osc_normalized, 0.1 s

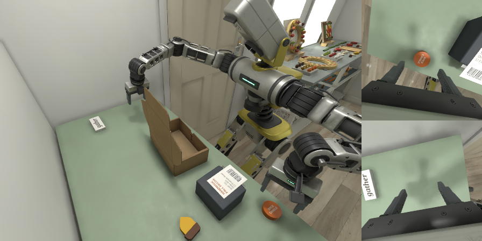R 547 -323 102, 7 -30 -95, -97 -23 0, 80. L 294 392 85, 0 0 -100, 36 -93 0, 85. Base. Camera 679 509 580, -34 -72 -61, -91 42 1

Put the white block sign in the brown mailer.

[-0.019, -0.030, -0.002, 0.000, -0.002, -0.011, -0.45, 0.020, -0.016, 0.000, 0.000, 0.000, -0.011, -0.55, 0.000, 0.000, 0.016]
